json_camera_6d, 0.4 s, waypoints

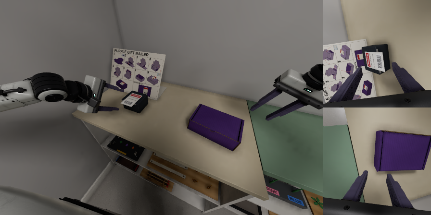R 410 20 441, -12 55 83, -75 -59 28, 52. L -214 -39 530, 30 5 95, -28 96 3, 83. Base. Head 15 42. Camera 1331, 0 -74 -67
{"right": {"position": [0.410, 0.020, 0.441], "rotation": [-0.645, 0.591, -0.485, -0.754, -0.593, 0.281], "gripper": 0.052}, "left": {"position": [-0.214, -0.039, 0.530], "rotation": [0.913, 0.274, -0.303, -0.277, 0.960, 0.034], "gripper": 0.083}, "base": [0.000, 0.000, 0.000], "head": [0.261, 0.731]}

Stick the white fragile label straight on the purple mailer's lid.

{"right": {"position": [0.410, 0.020, 0.442], "rotation": [-0.645, 0.591, -0.484, -0.754, -0.593, 0.282], "gripper": 0.030}, "left": {"position": [-0.210, -0.039, 0.547], "rotation": [0.915, 0.270, -0.299, -0.275, 0.961, 0.025], "gripper": 0.083}, "base": [0.000, 0.000, 0.000], "head": [0.260, 0.732]}
